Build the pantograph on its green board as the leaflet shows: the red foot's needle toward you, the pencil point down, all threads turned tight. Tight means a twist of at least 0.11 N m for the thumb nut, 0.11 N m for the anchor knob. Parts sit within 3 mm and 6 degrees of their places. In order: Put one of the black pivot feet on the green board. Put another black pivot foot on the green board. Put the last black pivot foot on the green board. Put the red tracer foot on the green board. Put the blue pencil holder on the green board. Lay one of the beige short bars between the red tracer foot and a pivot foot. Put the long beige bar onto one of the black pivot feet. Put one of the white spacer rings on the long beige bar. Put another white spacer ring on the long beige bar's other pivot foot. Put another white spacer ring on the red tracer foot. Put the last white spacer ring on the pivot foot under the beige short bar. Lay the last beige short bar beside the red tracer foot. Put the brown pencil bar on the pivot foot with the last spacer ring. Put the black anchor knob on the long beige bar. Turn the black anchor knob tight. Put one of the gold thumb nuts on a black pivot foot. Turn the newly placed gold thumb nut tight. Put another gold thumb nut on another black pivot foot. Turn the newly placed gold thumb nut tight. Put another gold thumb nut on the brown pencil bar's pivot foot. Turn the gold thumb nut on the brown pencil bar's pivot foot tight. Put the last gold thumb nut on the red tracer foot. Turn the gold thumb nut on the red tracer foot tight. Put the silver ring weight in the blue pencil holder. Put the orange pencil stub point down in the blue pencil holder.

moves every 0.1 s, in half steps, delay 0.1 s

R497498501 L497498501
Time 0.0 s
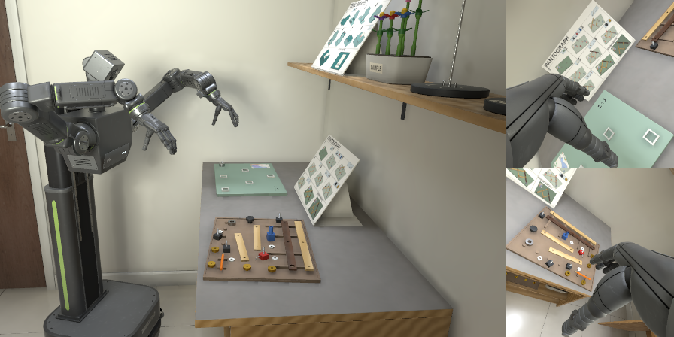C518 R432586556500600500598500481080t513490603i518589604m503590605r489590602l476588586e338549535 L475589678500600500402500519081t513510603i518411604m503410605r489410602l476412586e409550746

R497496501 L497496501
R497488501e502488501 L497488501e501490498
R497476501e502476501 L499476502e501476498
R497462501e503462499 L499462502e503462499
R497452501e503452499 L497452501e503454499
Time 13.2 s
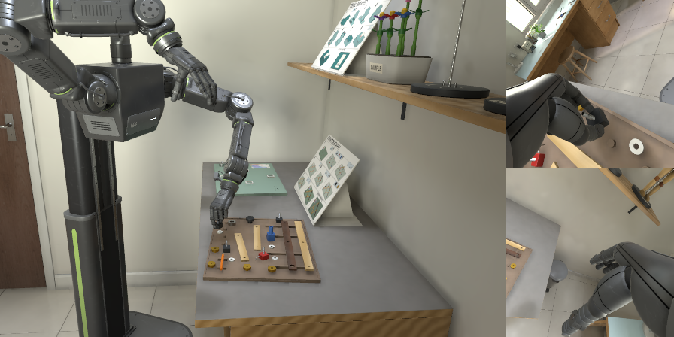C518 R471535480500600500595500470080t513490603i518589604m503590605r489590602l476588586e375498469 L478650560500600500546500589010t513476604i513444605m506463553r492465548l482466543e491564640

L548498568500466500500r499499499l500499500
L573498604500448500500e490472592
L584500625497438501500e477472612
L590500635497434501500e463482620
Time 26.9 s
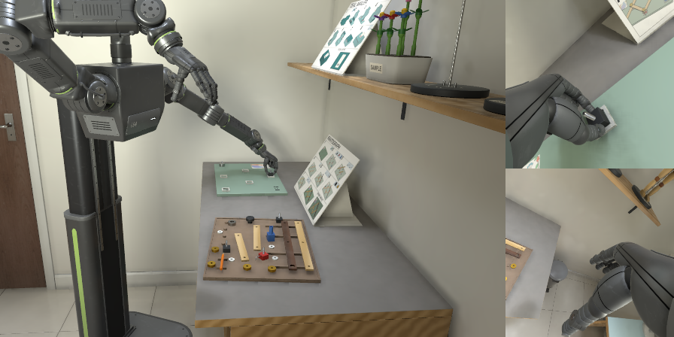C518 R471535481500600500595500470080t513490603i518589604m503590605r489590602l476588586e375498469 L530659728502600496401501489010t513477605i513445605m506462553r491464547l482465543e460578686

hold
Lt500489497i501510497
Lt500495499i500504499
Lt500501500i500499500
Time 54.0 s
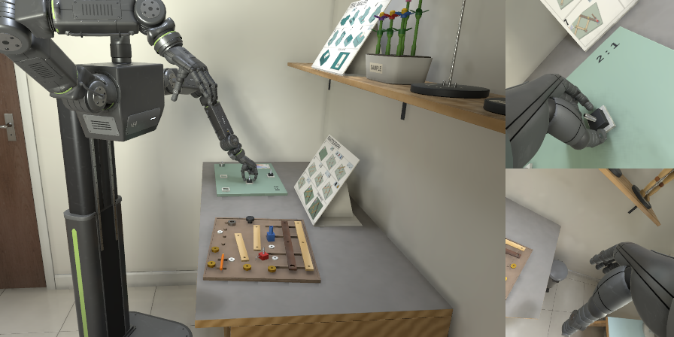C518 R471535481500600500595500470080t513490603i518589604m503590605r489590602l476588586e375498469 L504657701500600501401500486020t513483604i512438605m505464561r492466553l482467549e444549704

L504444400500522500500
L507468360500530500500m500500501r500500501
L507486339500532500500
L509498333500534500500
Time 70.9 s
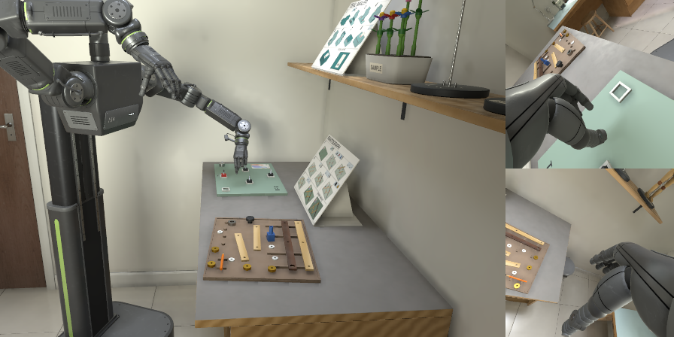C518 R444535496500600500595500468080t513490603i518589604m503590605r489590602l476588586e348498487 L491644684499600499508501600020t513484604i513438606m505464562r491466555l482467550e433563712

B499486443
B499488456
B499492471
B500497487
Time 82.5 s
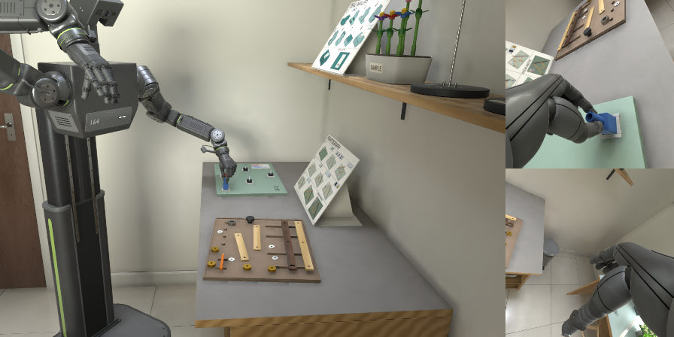C518 R419535476500600500587500451080t513490603i518589604m503590605r489590602l476588586e323498485 L478652674501600498443502582003t513472604i514452605m505462553r492466548l482466543e398580702

hold
hold
Lt500491497i501508497r500499500
Lt500497499i500503499
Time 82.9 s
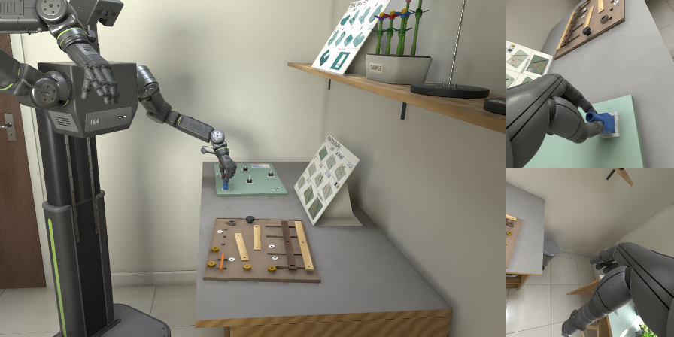C518 R419535476500600500587500451080t513490603i518589604m503590605r489590602l476588586e323498485 L477653674501600498443502582003t513472604i514452605m505462553r492466548l482466543e399580702

Lt500501500i500499500r500501500
Lt500501500i500499500r500501500
Lt500502500i500498500
Lt500502500i500498500
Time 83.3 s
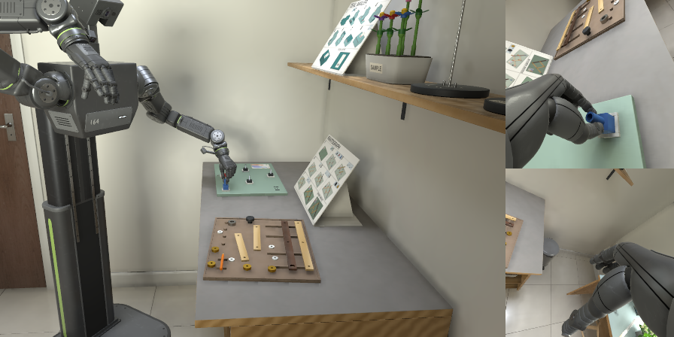C518 R419535476500600500587500451080t513490603i518589604m503590605r489590602l476588586e323498485 L477653674501600498443502582005t513474604i513450605m505462553r492466548l482466544e399580702

Lt500506500i499493500m500500501r500500501l500500501
Lt500505500m500500502r500501502l500501503
Lt500503500i500495500m500501506r500500504
Li500497500m500501503r500500504l500501505
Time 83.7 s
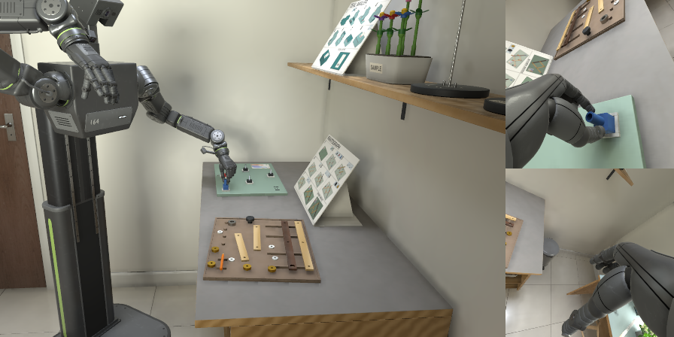C518 R419535476500600500587500451080t513490603i518589604m503590605r489590602l476588586e323498485 L477653674501600498443502582013t513479604i513444605m505462554r492467549l482467545e399580702

L498496499m500501506r500500503
L498474499
L497448501m500500504r500500502
L497428501e482484508
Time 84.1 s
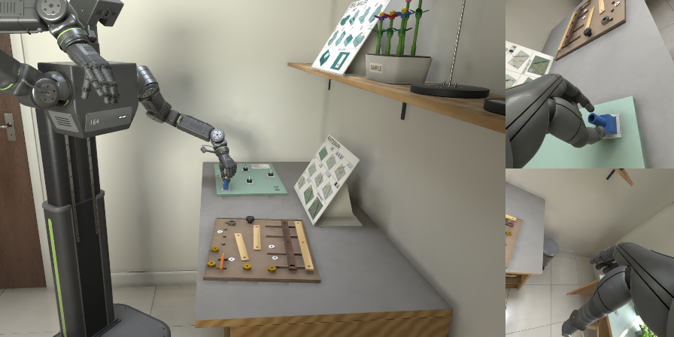C518 R419535476500600500587500451080t513490603i518589604m503590605r489590602l476588586e323498485 L477650674501600498443502582014t513479604i513441605m506464561r492467553l482467549e398580702

L497426501e477500500
L497448501m500500501r500500501e482510494
L497474501
hold
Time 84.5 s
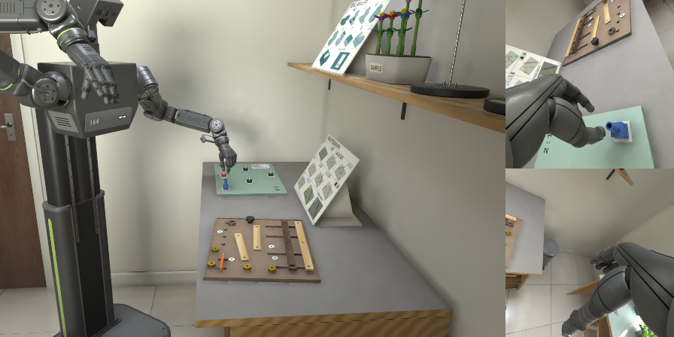C518 R419535476500600500587500451080t513490603i518589604m503590605r489590602l476588586e323498485 L477639674501600498443502582014t513479604i513441605m506464562r492467555l482467550e395578703

hold
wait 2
Lt500503501i500496501
Lt500513502i499486502
Lt500523501i500476500
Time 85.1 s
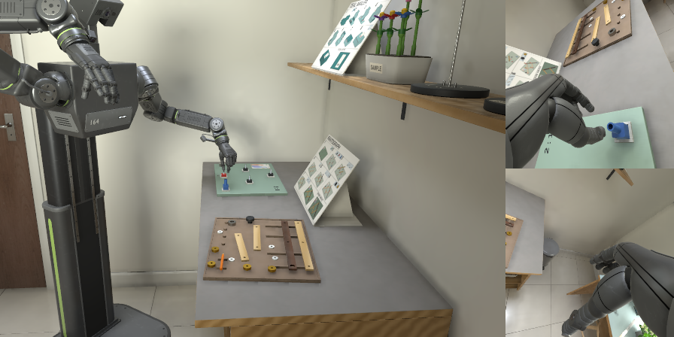C518 R419535476500600500587500451080t513490603i518589604m503590605r489590602l476588586e323498485 L477639674501600498443502582015t513480604i513441606m506464562r492467555l482467550e394579703

Lt500526498i500475497
Lt500519497
hold
hold
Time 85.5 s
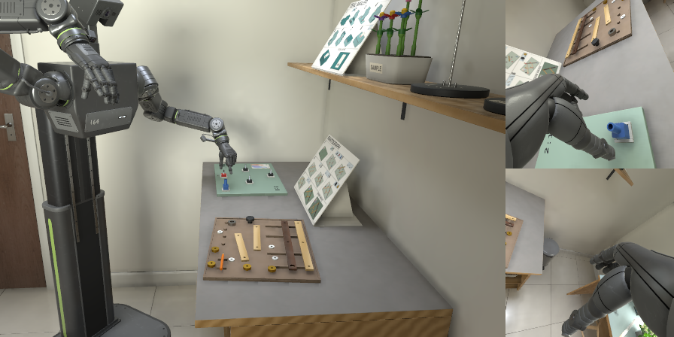C518 R419535476500600500587500451080t513490603i518589604m503590605r489590602l476588586e323498485 L477639674501600498443502582055t512506604i512413605m506464562r492467555l482467550e394579703

hold
L524502472500494500500t500494501i500503501
L550506439500486500500t500490499i500508501
L575508405500478500500t500487494i500511496
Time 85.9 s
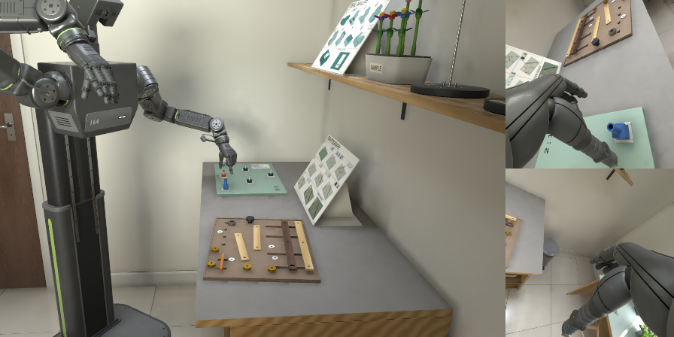C518 R418535476500600500587500451080t513490603i518589604m503590605r489590602l476588586e323498485 L479639672501600498441502581056t513507604i512413604m506464562r492467555l482467550e398580703

L586508386500472500500t500488488i500512491
L591508375500470500500t500490488i500511487
L589508369501468498500t501489492i501510491e597546446
L583508365499464497500t501490496i501510495e587566424
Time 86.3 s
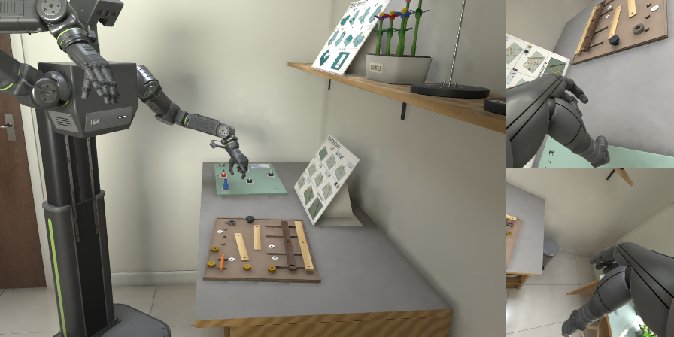C518 R419535476500600500587500451080t513490603i518589604m503590605r489590602l476588586e323498485 L495642652500600499429500570032t513491593i513430594m506464562r492467555l482467550e415584697

L577508359499462497500t500499500i500499500e575582401
L565508355499460497500t500496499i501504499m500500498r500500499l500500499e564586380
L553508348499460497500i500504500m499500500r500500501l500500501e556584363
L538508343498458499500t500497499e544578352
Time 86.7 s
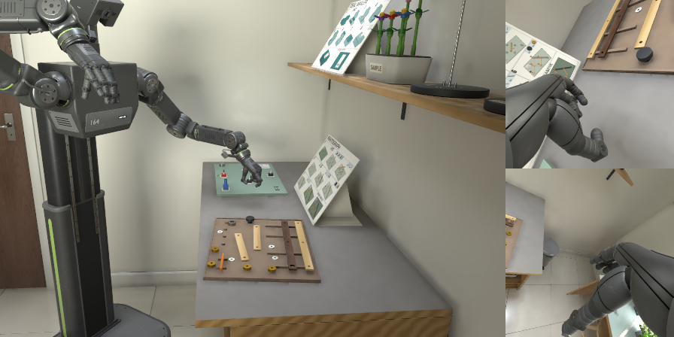C518 R419535476500600500587500451080t513490603i518589604m503590605r489590602l476588586e323498485 L507644631500600500416500555024t513486591i513434592m506464562r492467555l482467549e425595684

L523508339498458499500t500498500i500502500m500500501
L508508337500458500500t500501500i500502499r499500500l501500500
L494508338501458498500i500500499
L480508339501460498500t500501500i500502500
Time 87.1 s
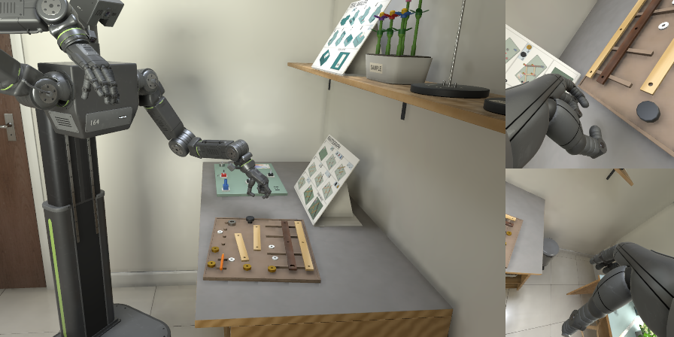C518 R419535476500600500587500451080t513490603i518589604m503590605r489590602l476588586e323498485 L513646603500600499405500531018t513482590i514439592m505464562r492467556l482467550e432608658

L470508340501460498500t500499500i500499500e505508354
L459508343500462500500e506494364
L451508348500462500500i500499500e500486367
L445510353498464499500e490478364
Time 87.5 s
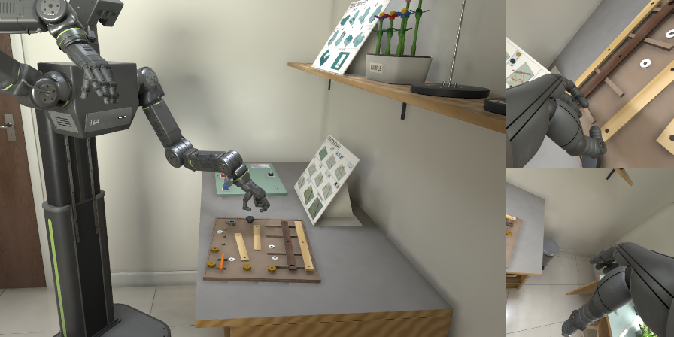C518 R419535476500600500587500451080t513490603i518589604m503590605r489590602l476588586e323498485 L510648575500600500400500507018t513482590i514439591m505464562r491467556l482467550e434610631

L445514362498466499500e494468373
L455532396500476500500e508464409
L471546436500484500500e518468446
L488540474e517480475
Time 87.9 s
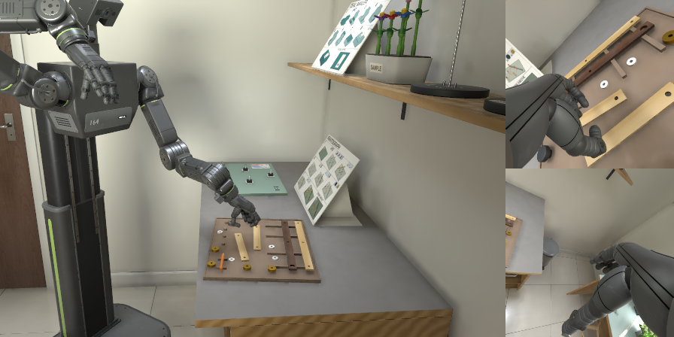C518 R418535475500600500587500451080t513490603i518589604m503590605r489590602l476588586e323498485 L501651549500600500401500486018t513482590i514439591m505464562r491467556l482467550e434605610

hold
hold
hold
hold
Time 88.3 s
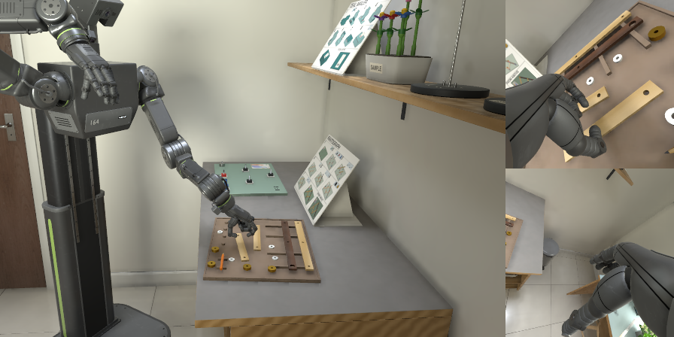C518 R419535476500600500587500451080t513490603i518589604m503590605r489590602l476588586e323498485 L499656546500600500401500483018t513482590i514439591m505464562r491467556l482467550e436603607

L499518502e507494500
L499536502e513490498
L498544503e515488498
L498540503e515488495
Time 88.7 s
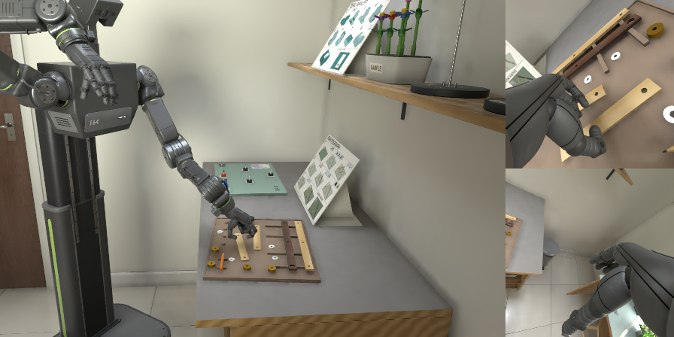C518 R419535475500600500587500451080t513490603i518589604m503590605r489590602l476588586e323498485 L499660546500600500401500483018t513482590i514439591m505464562r491467556l482467550e437602606

L498532503e510490492
L498524503
L498514503
hold
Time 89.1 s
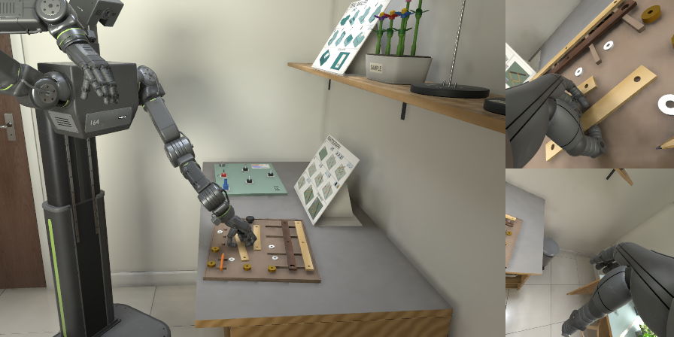C518 R419535476500600500587500451080t513490603i518589604m503590605r489590602l476588586e323498485 L499666546500600500401500483018t513482590i514439591m505464562r491467556l482467550e438601606

hold
hold
Lt501498500i500502501
Lt501495500i500504501
hold
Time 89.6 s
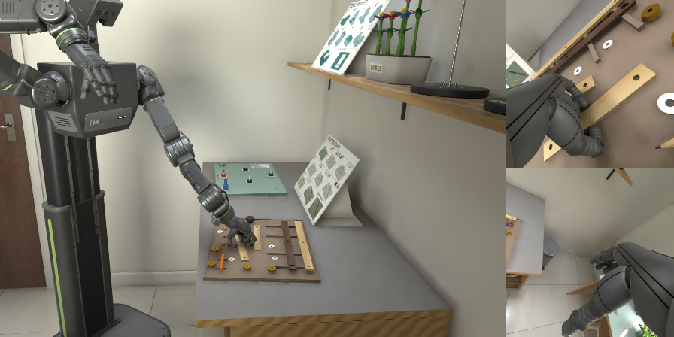C518 R419535476500600500587500451080t513490603i518589604m503590605r489590602l476588586e323498485 L499666546500600500401500483017t514481590i514440591m505464562r491467556l482467550e438601605

Li500504501
Li500505500
Lt500499500
Lt500498500
Lt500501500i500501500
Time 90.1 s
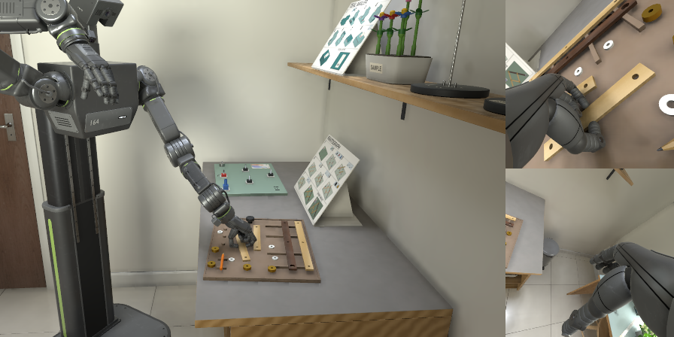C518 R419535476500600500587500451080t513490603i518589604m503590605r489590602l476588586e323498485 L499666546500600500401500483011t514477590i514442591m505464562r491467556l482467550e438601606

Lt500498499i501504499m500500499r500499499l500500499
Lt500494497i501508497m500500497r500500497l500500498
L496500502t501493497i502509497
L498486503t501492498i501509498m500500497l501500498
L499468502m500500497r500500498l501499498
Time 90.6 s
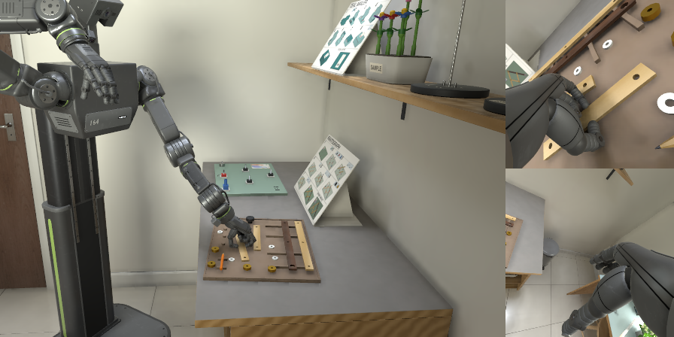C518 R419535475500600500587500451080t513490603i518589604m503590605r489590602l476588586e323498485 L499666546500600500401500483010t514476590i515444591m505464559r491467553l482467548e438601606

L501450503t501491497r500500498
L500442504m500500497r500500498l500500498
L498458503r500500498l500500498
L498478503
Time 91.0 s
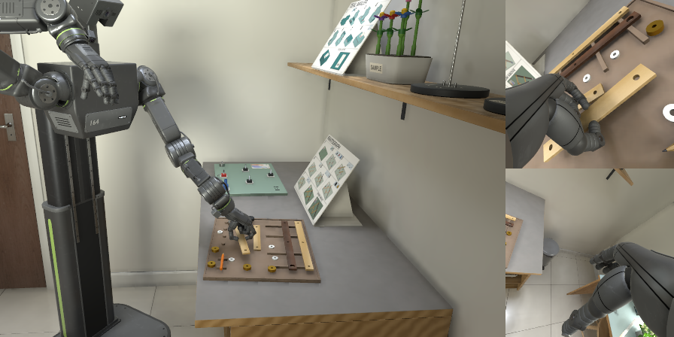C518 R419535476500600500587500451080t513490603i518589604m503590605r489590602l476588586e323498485 L499658546500600500401500483010t515476591i514444591m505464556r491467551l482467546e439602608

Lm500500498r500499498l500499498
hold
L499498502
L500494504m500499499r500499499l500499499
L506476517500498500500
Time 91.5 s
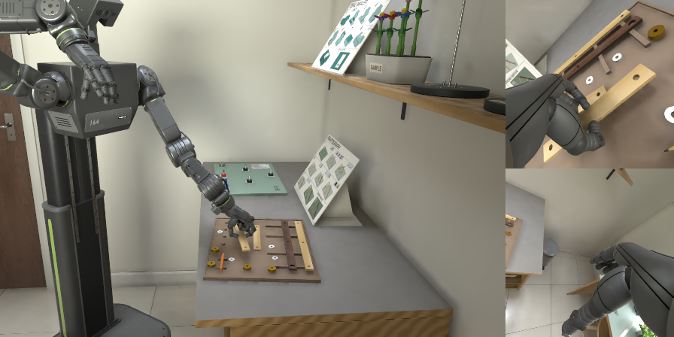C518 R419535475500600500587500451080t513490603i518589604m503590605r489590602l476588586e323498485 L499657546500600500401500483010t515476591i514444592m505464554r492466549l482466544e439602609

L513452529498498499500e487512511
L533452566500492500500e470526519
L552470608500484500500r500499499e474528536
L568490643500478500500e493524559
